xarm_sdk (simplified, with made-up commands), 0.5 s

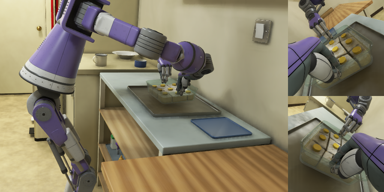R 475 -222 75, 0 25 -97, 1 97 25, 0, tips 15 42 123, 24 55 126, 7 56 125, -10 43 56. L 477 -1 74, -1 -25 -97, 2 97 -25, 0, tips 15 -42 123, 22 -55 125, 6 -55 125, -10 -43 56. Base. Camera -135 -1404 441, 33 90 -29, 94 -32 7
right.set_servo_cartesian([474.7, -222.1, 74.6, 165.7, 0.1, 179.4])
right.set_gripper_position(0)
right.move_thumb(14.9, 42.4, 123.3)
right.move_index(23.9, 54.8, 125.7)
right.move_middle(7.4, 55.6, 125.3)
right.move_ring(-10.0, 43.1, 55.7)
left.set_servo_cartesian([476.8, -0.9, 73.7, -165.8, -0.1, 179.0])
left.set_gripper_position(0)
left.move_thumb(15.1, -42.1, 123.2)
left.move_index(22.0, -55.3, 125.4)
left.move_middle(6.3, -54.8, 125.1)
left.move_ring(-10.0, -43.1, 56.1)
base.move(0.0, 0.0, 0.0)

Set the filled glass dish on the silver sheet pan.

right.set_servo_cartesian([473.8, -222.9, 60.4, 166.2, 0.2, 179.3])
right.set_gripper_position(2)
right.move_thumb(21.8, 77.5, 102.3)
right.move_index(18.3, 33.3, 114.8)
right.move_middle(4.3, 36.0, 113.8)
right.move_ring(-10.0, 42.7, 55.7)
left.set_servo_cartesian([476.8, -0.2, 60.7, -165.8, 0.2, 179.2])
left.move_thumb(19.2, -76.2, 103.2)
left.move_index(18.8, -34.8, 116.1)
left.move_middle(4.5, -35.8, 113.4)
left.move_ring(-9.9, -42.7, 56.0)
